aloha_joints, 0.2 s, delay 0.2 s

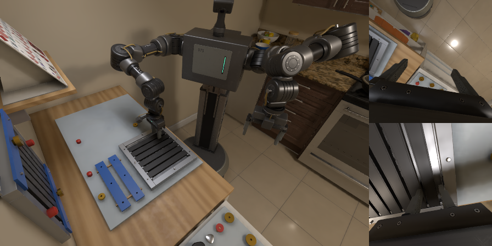R joints 95 20 -110 102 -71 1 16, 503 -149 898, 0 0 -100, -42 -91 0, 41. L joints 134 38 -131 102 -73 30 146, 517 345 1119, 0 0 -100, 0 100 0, 110. Torso joints 753. Base. Camera 1106 262 1621, -69 -28 -66, -41 91 4
[2.331, 0.660, -2.281, 1.776, -1.266, 0.526, 2.555, 1.00, 1.658, 0.346, -1.925, 1.774, -1.233, 0.012, 0.280, 0.37, 0.753, 0.000, 0.000, 0.000]

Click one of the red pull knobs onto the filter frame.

[2.330, 0.661, -2.281, 1.778, -1.265, 0.524, 2.556, 1.00, 1.736, 0.340, -1.978, 1.801, -1.196, 0.062, 0.307, 0.31, 0.754, 0.000, 0.000, 0.000]
